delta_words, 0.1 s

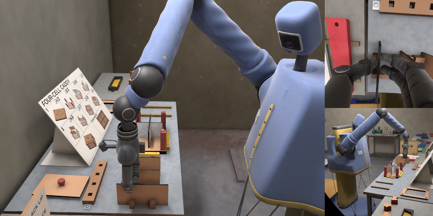R -98 584 682, -1 100 0, 2 0 100, 7, tips 0 -15 177, 15 14 178, -15 15 178. Base. Camera 671, 0 42 91, 100 -1 0

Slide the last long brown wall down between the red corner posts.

R down 2 near 1 close 7t500505500i500495500m500496500
